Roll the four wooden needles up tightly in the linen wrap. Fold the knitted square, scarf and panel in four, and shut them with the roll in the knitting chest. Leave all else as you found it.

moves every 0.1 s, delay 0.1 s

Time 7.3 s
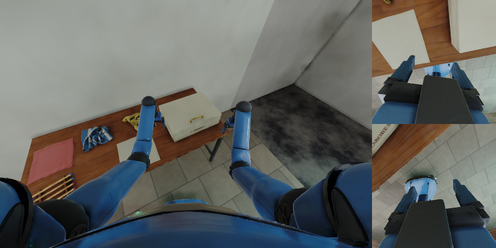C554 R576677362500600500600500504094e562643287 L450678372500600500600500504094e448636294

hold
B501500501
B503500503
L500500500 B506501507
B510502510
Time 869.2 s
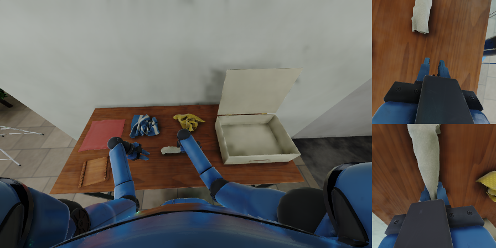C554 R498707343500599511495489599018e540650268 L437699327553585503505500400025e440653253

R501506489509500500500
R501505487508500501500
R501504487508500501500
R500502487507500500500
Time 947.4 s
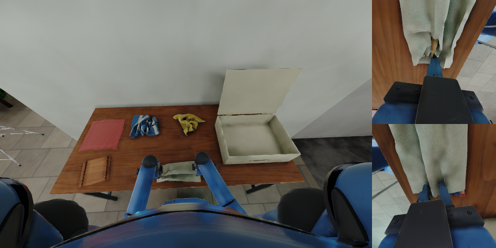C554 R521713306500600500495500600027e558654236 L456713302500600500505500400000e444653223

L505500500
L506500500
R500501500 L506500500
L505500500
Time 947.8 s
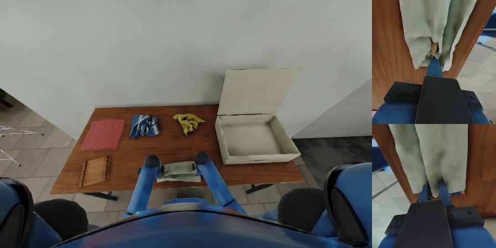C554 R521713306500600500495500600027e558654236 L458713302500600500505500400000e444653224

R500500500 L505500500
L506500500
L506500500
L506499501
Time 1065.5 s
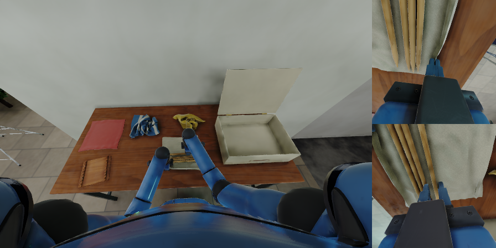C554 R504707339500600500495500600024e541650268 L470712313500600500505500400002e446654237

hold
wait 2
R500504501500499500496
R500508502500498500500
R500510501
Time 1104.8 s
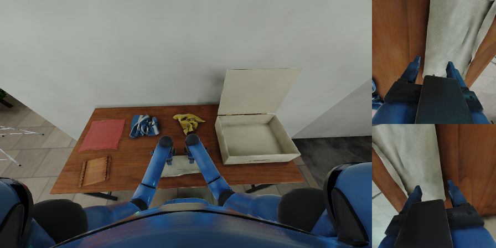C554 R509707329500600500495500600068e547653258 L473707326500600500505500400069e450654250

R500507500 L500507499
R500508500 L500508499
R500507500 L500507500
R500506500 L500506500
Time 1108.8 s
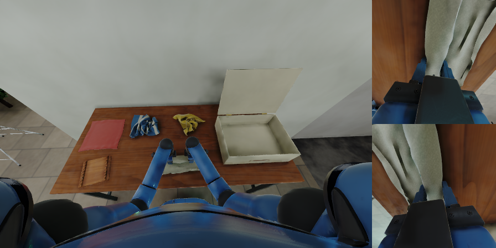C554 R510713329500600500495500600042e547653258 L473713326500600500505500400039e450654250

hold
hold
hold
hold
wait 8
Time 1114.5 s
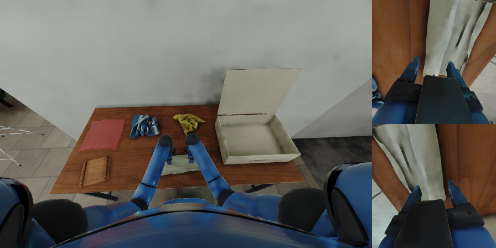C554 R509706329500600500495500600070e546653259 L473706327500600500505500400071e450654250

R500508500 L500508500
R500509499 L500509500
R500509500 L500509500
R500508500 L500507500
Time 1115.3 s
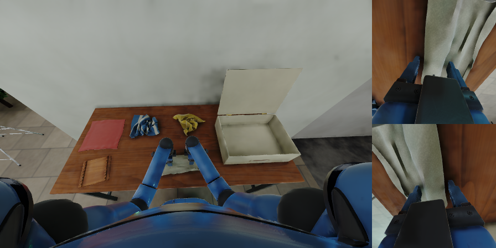C554 R509713329500600500495500600070e546653259 L473712327500600500505500400071e450654250

R500502500 L500502500
hold
hold
R500500500500500500497 L500500500500500500494
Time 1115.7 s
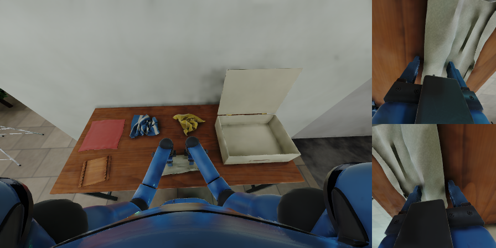C554 R509714329500600500495500600070e546653259 L473714327500600500505500400071e450654250

hold
hold
hold
hold
hold
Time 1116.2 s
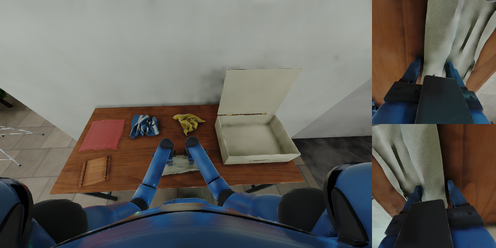C554 R509714329500600500495500600067e546653259 L473714327500600500505500400065e450654250

R500499500500500500495 L500500500500500500496
hold
hold
R500500499500500500495 L500499500500500500495
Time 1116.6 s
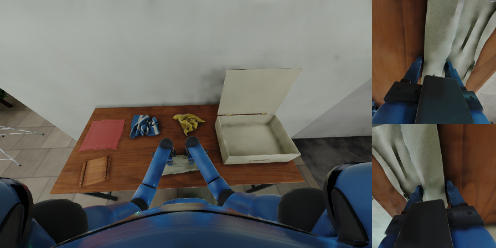C554 R509714330500600500495500600062e546653259 L473714327500600500505500400061e450654250

hold
R500500500
R500500500500500500495 L500500499500500500495
hold
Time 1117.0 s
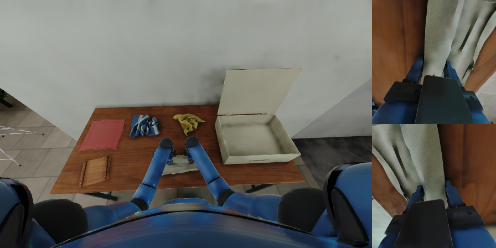C554 R509714329500600500495500600052e546653259 L473714327500600500505500400051e450654250

hold
hold
hold
hold
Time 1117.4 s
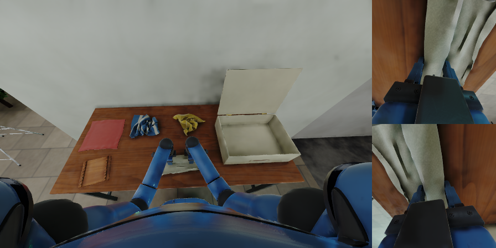C554 R509714329500600500495500600052e546653259 L473714327500600500505500400051e450654250

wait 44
R500499500500500500495 L501500500500500500495
hold
hold
R500500500
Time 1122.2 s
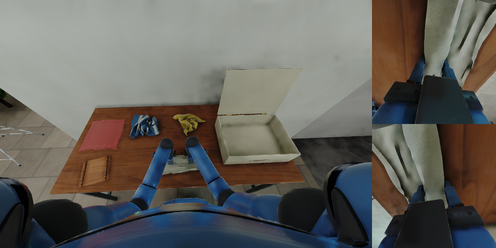C554 R509713329500600500495500600047e546653259 L474714327500600500505500400046e450654250

hold
hold
R500500500500500500497 L499499500500500500496
hold
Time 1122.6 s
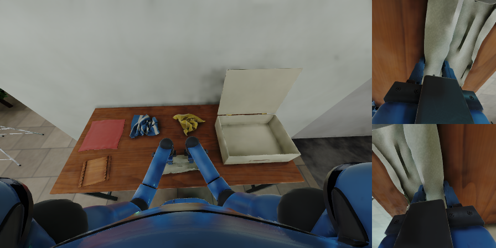C554 R509714329500600500495500600044e546653259 L473714327500600500505500400042e450654250

L500500500
R500500500500500500497 L500500500500500500497
R500500500500500500497 L500500500
hold
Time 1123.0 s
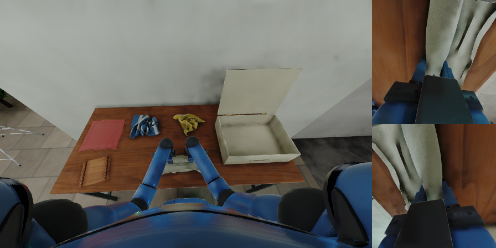C554 R509714329500600500495500600041e546653259 L473713327500600500505500400039e450654250

hold
R500499500500500500497 L500500500500500500497
hold
hold
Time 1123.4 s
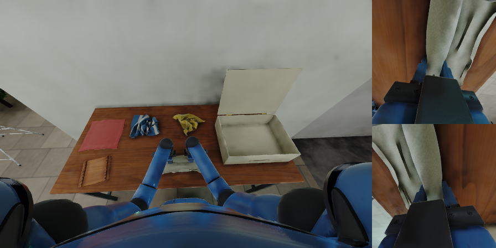C554 R509714329500600500495500600041e546653259 L473714327500600500505500400036e450654250

R500500500
R500500500500500500496 L500500500500500500497
hold
hold
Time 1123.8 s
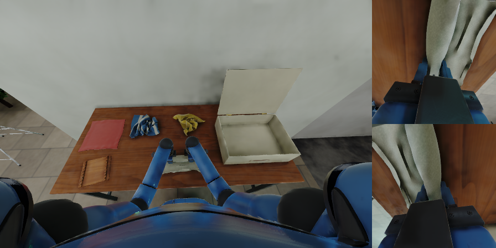C554 R509714329500600500495500600034e546653259 L473714327500600500505500400033e450654250

hold
R500500500500500500497 L500499500500500500497
hold
hold
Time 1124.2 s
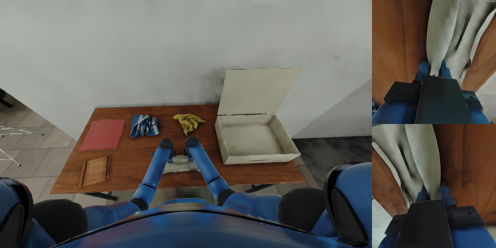C554 R509714330500600500495500600032e546653259 L473714327500600500505500400030e450654250

hold
hold
hold
hold
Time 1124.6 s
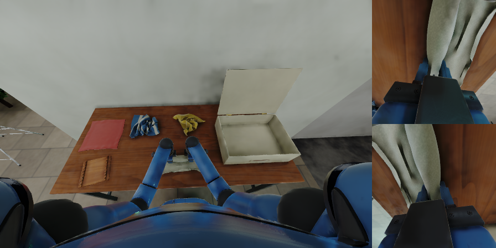C554 R509714330500600500495500600031e546653259 L473713327500600500505500400030e450654250

hold
hold
hold
hold
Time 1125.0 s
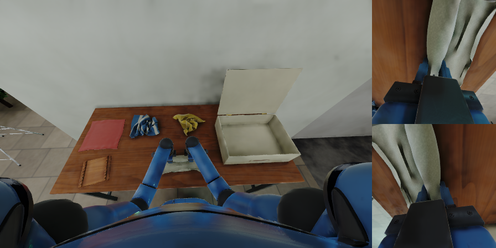C554 R509714330500600500495500600031e546653259 L473714327500600500505500400030e450654250

hold
hold
hold
hold
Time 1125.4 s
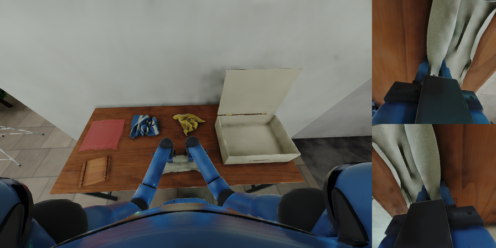C554 R509714330500600500495500600031e546653259 L473714327500600500505500400030e450654250

hold
hold
hold
R500500499500500500495 L500500500500500500496
hold
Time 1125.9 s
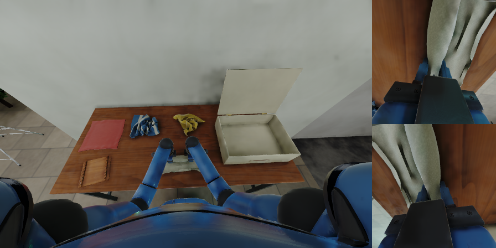C554 R509714329500600500495500600031e546653259 L473714327500600500505500400030e450654250

hold
hold
hold
hold
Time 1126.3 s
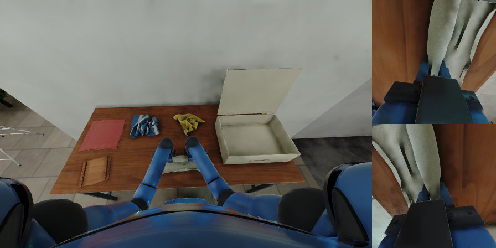C554 R509714329500600500495500600028e546653259 L473713327500600500505500400027e450654251

hold
hold
hold
hold
hold
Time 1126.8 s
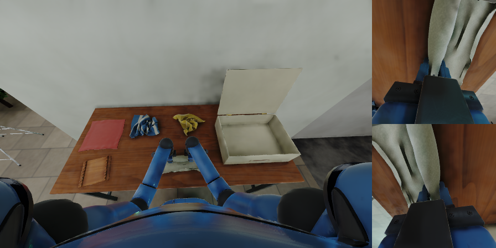C554 R509714329500600500495500600028e546653259 L473713327500600500505500400027e450654251

hold
hold
hold
hold
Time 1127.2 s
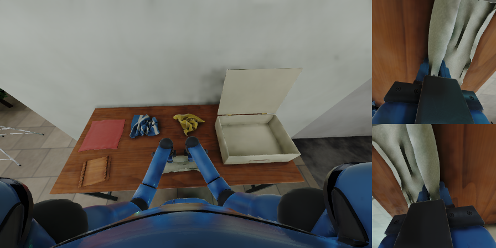C554 R509714329500600500495500600028e546653259 L473713327500600500505500400027e450654251

hold
hold
hold
hold
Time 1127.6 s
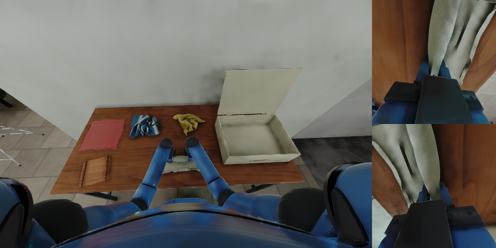C554 R509714329500600500495500600028e546653259 L473713327500600500505500400027e450654251

hold
hold
hold
R500500500500500500495 L500500499500500500495
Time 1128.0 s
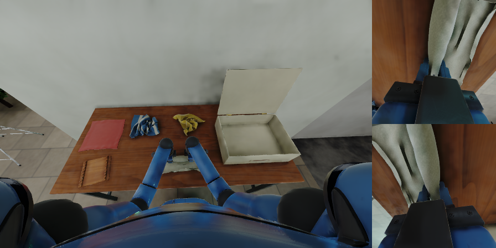C554 R509714329500600500495500600028e546653259 L473713327500600500505500400027e450654251

hold
hold
hold
L500501500500500500504
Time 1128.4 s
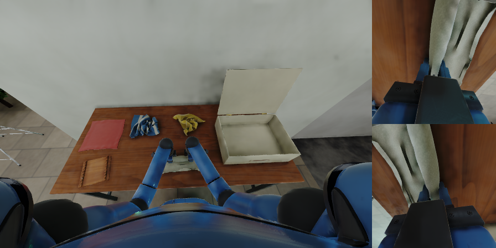C554 R509713329500600500494500600026e546653259 L473713327500600500506500400025e450654250

R500500501 L500501500
R500499501500500500492 L500499500500501500504
R500498501 L500498500
R500498500 L500498500500500500490
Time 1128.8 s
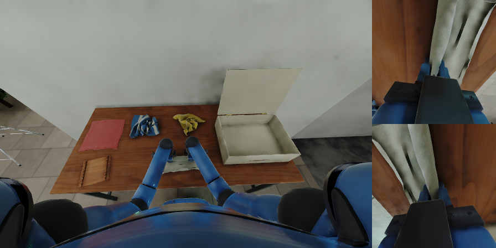C554 R509713329501600500494500600025e546653259 L473713327500600501505501400024e450654250

R500498500 L501497500500500500490
R500497500500501500490 L500497500500500500490
R500496501500501500490 L500497500
R499496500500500500490 L500496500
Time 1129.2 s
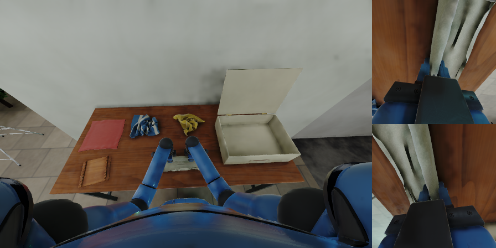C554 R509712329501600500495500600025e546653259 L473712327500600501506501400024e450654250

R499495500 L500496499
R500494500 L501495500
R499494501 L501494500
R499494501 L501494500
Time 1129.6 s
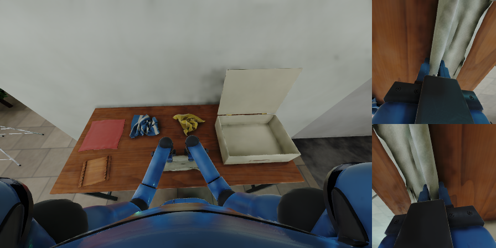C554 R510710329501600500494500600025e546653259 L473710327500600501506501400024e450654250

R499493501 L500494499
R500492500 L501493500
R499492501 L501492500
R499493501500501500490 L501493500
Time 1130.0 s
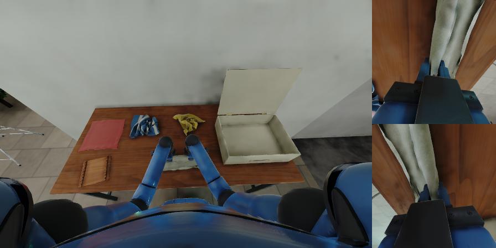C554 R509707329501600500494500600018e546653259 L473708327500600500506500400021e450654250

R500494500500500500491 L500494499500501500491
R500494500500500500491 L500494500500501500491
R500495500500500500492 L500495500500500500492
R500496500500500500492 L500497499500500500491
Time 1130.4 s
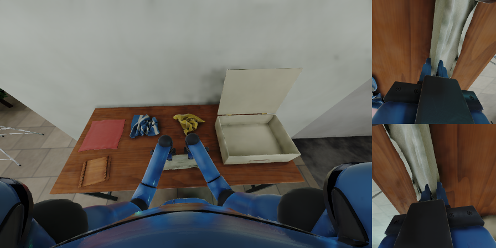C554 R509705329501600500494500600017e546653259 L473705327500600501506501400017e450654250

R500498500500500501492 L500499499500501500492
L500500499499501501492
L500500499499501501492
L500500499500501500492
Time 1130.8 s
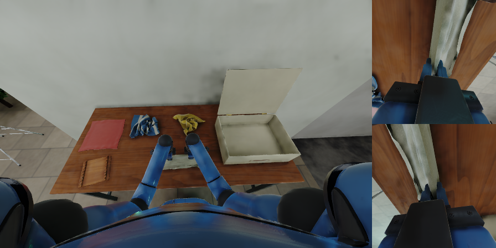C554 R509704329500600500494500600017e546653259 L473704327500600500506500400015e450654251

R500499500500500500500
hold
hold
hold
hold
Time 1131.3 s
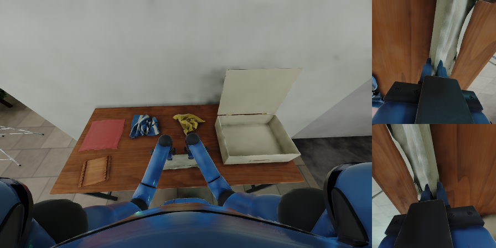C554 R509704329500600500494500600017e546653259 L473704327500600501506501400015e450654250

hold
hold
hold
hold
hold
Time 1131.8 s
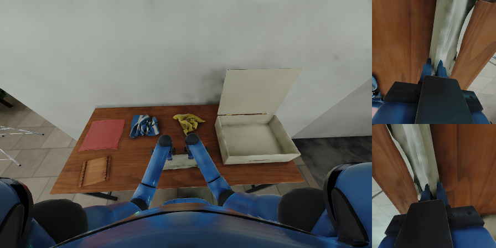C554 R509704329500600500494500600017e546653259 L473704327500600501506501400015e450654250

hold
hold
hold
hold
hold
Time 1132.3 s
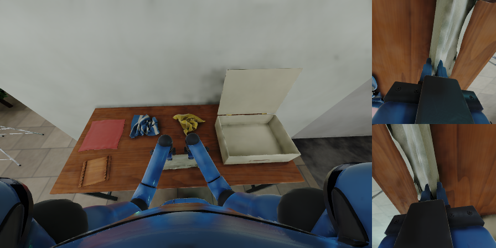C554 R509704329500600500494500600017e546653259 L473704327500600501506501400015e450654250

hold
hold
hold
hold
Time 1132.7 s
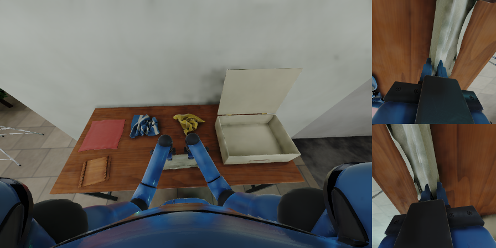C554 R509704329500600500494500600017e546653259 L473704327500600501506501400015e450654250

hold
hold
hold
hold
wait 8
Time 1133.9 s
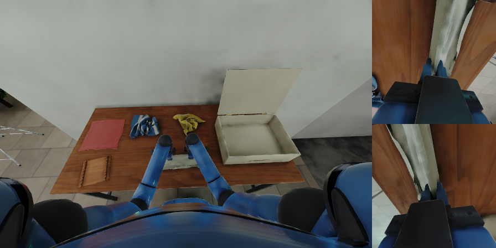C554 R509704329500600500494500600017e546653259 L473704327500600501506501400015e450654250

hold
hold
hold
hold
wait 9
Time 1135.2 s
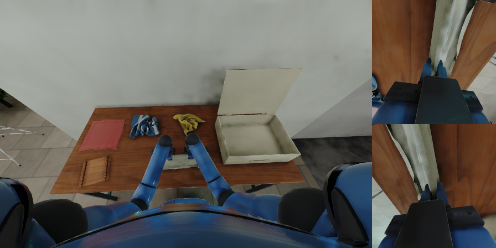C554 R509704329500600500494500600017e546653259 L473704327500600501506501400015e450654250

hold
hold
hold
hold
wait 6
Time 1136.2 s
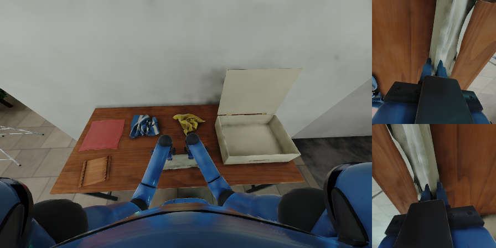C554 R509704329500600500494500600017e546653259 L473704327500600501506501400015e450654250

hold
hold
hold
hold
hold
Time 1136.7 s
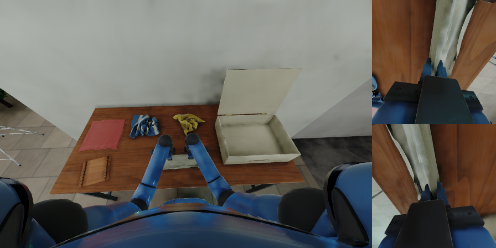C554 R509704329500600500494500600017e546653259 L473704327500600501506501400015e450654250

hold
hold
hold
hold
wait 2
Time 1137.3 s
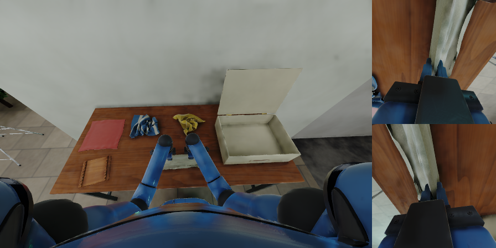C554 R509704329500600500494500600017e546653259 L473704327500600501506501400015e450654250

hold
hold
hold
hold
hold
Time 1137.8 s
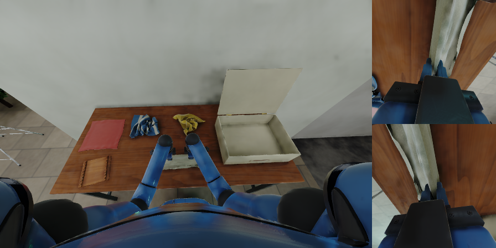C554 R509704329500600500494500600017e546653259 L473704327500600501506501400015e450654250

hold
R500497501 L500498500
R500494501501500500500 L500495500501501501500
R500490501502500500500 L500491500502501501500
R500488501503500500500 L500489500503501500500
R499486501504500501500 L500487501503501500500
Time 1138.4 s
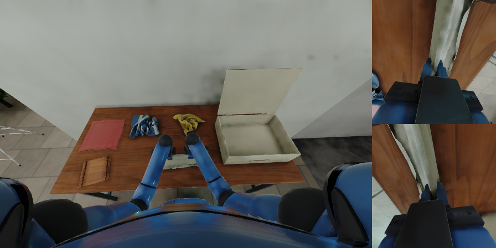C554 R509702329501600502494498600016e547653258 L473701327500600503506503400015e450654249

R499485501504500501500 L500486501504501501500
R500485502504500500500 L500485502504501501500
R500485503504500500500 L500485503504501500500
R500485504504500500500 L500486505504501500500
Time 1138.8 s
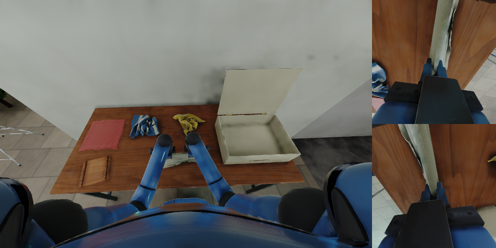C554 R509695330500600508495492599017e547653257 L473695328499600509506509401014e450654249

R499485505504500500500 L500486505504501500500
R499486506504500501500 L500485506504501500500
R499486507504500501500 L500486506504500500500
R500486507504500500500 L500486507504500500500
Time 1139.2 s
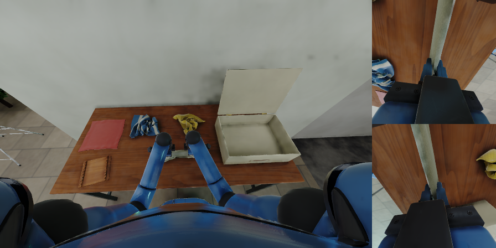C554 R509690332500599514495486599017e547653257 L473690330499599514506514401014e450654249

R500486507504500500500 L500486507504501500500
R499486507504500501500 L500486507504501500500
R499486507504500500500 L500486506504500501500
R499485507504500500500 L500486506504500501500
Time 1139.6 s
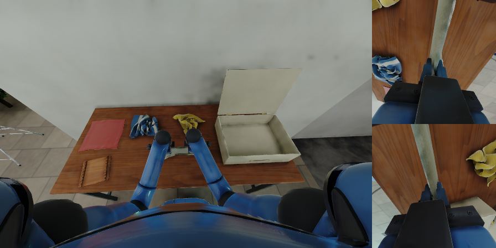C554 R509683336499598520495480598017e546653259 L473683333499598521506521402014e450654250

R499485507504499501500 L500486506504501500500
R499486507504500501500 L500486507504501500500
R499486507504500500500 L500486507504501500500
R500487506504500500500 L500487506503501500500
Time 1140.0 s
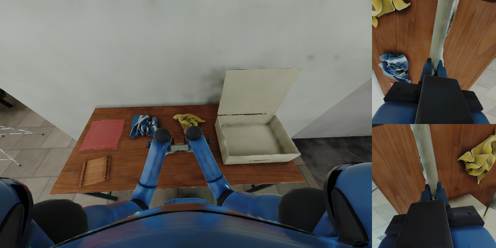C554 R509677339499597526495474596017e545652260 L473677337498596527506527404014e451653252

R499488505504500500500 L500488505503500500500
R499491504 L500491504
R500494503502500500500 L500494502502501500500
R500497501 L501497501
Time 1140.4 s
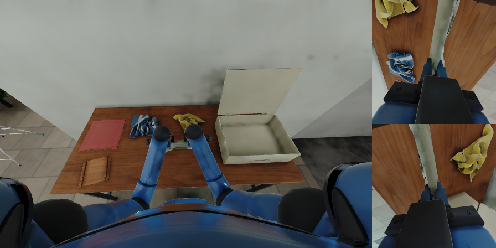C554 R509672341499595530495470595017e544652261 L473672339498595530506531405014e451653253

R500499500
hold
hold
hold
